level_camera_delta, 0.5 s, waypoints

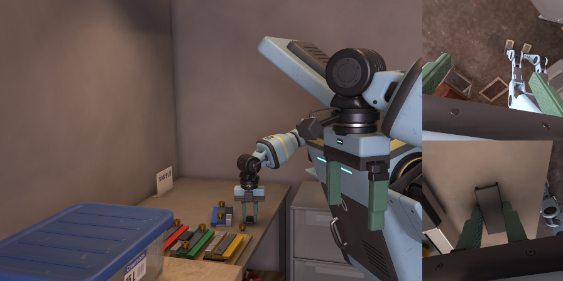R 127 572 1532, 0 100 1, 99 0 -16, 28. L 212 225 633, 1 100 -1, -21 1 98, 110. Base. Camera 589, -1 17 98, 100 3 0

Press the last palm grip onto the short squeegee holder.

R498451497499497500472 L500500500
